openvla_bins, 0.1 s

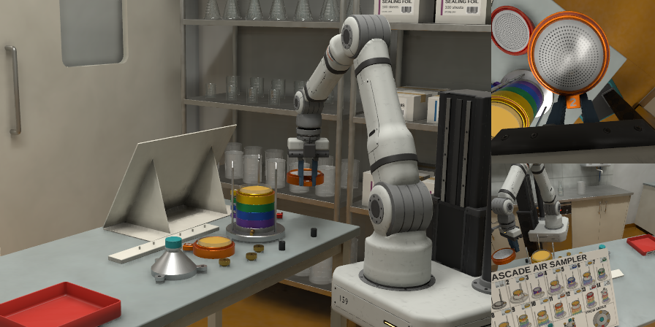R 173 50 2106, 0 98 21, 100 0 2, 23. Base. Camera 621, 0 -98 -20

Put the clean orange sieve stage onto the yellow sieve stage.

115 114 125 127 170 137 1 128 128 128
